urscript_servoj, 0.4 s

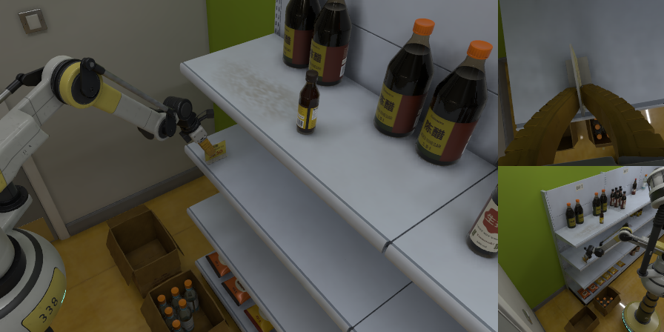R joints -68 75 140 -10 68 26, 357 709 948, 29 28 -91, 70 -71 0, 0. Torso joints 353. Camera 697 -390 1946, -13 72 -68, 98 18 0
servoj([-1.1944, 1.3037, 2.4406, -0.1792, 1.1924, 0.4487])
rq_move(254)
set_torso([0.353])

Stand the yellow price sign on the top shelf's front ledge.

servoj([-1.1973, 1.2686, 2.4436, -0.1803, 1.1930, 0.4520])
rq_move(255)
